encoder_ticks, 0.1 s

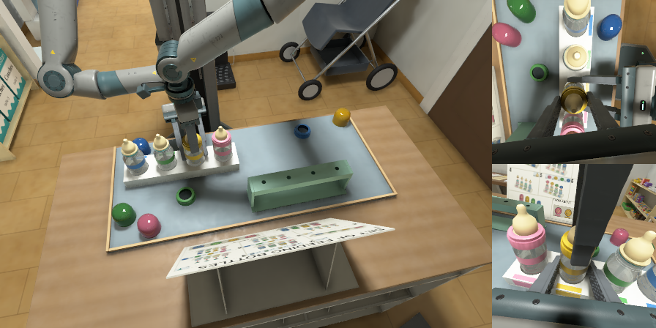R joints 32 19 -91 113 -26 -86 84, 511 28 68, 84 14 -53, 16 -99 0, 57. L joints 93 13 -123 106 83 -58 -161, 511 27 133, 0 0 -100, -97 -25 0, 56. Torso joints 875. Base. Camera 1077 115 764, -59 8 -80, 12 99 1
2411,2261,1016,3329,1751,1072,3002,57,3107,2201,645,3257,2990,1390,211,56,875,0,0,2048

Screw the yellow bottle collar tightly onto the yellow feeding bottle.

2411,2262,1016,3328,1750,1074,3004,54,3107,2201,646,3257,2993,1389,212,47,875,0,0,2048
